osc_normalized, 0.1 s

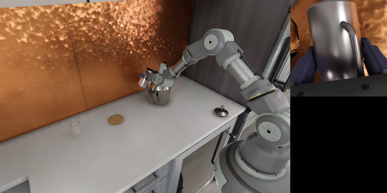R 555 -518 216, 58 -74 -35, 80 41 45, 73. Camera 400 489 751, 14 -82 -56, -99 -17 0

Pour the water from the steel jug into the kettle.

[-0.030, -0.002, -0.009, 0.043, -0.083, 0.041, -0.34]
